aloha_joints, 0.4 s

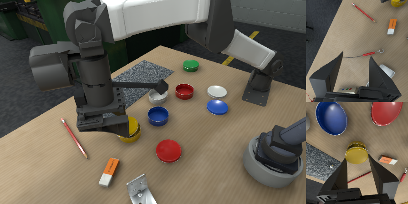R joints 55 61 30 86 91 9, 326 86 892, 5 4 -100, -71 70 0, 62. L joints -36 -13 123 55 60 69, 334 347 987, 47 -28 -84, -88 -25 -41, 75. Camera 96 298 1230, 41 -62 -67, -85 -52 -4
[-0.622, -0.220, 2.140, 0.961, 1.047, 1.212, 1.00, 0.957, 1.067, 0.521, 1.493, 1.583, 0.164, 0.82]

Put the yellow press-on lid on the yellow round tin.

[-0.622, -0.220, 2.140, 0.961, 1.047, 1.212, 1.00, 0.957, 1.011, 0.643, 1.422, 1.583, 0.164, 0.69]
